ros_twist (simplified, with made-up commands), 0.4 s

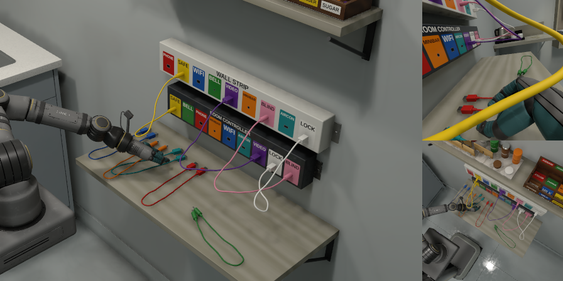R 541 -28 54, 80 -15 -57, -19 -98 0, 15, tips 13 20 104, 13 59 106, 5 37 62. Base. Camera -462 -1205 1139, 60 58 -55, 71 -70 3

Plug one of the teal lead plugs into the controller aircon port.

twist: {linear: {x: 0.024, y: 0.027, z: -0.006}, angular: {x: 0.00, y: 0.00, z: 0.00}}
gripper: {position: 0.014}
thumb: {thumb_x: 0.000, thumb_y: 0.000, thumb_z: 0.000}
index: {index_x: 0.000, index_y: 0.000, index_z: 0.000}
middle: {middle_x: 0.000, middle_y: 0.000, middle_z: 0.000}
cmd_vel: {linear: {x: 0.000, y: 0.000}, angular: {z: 0.000}}
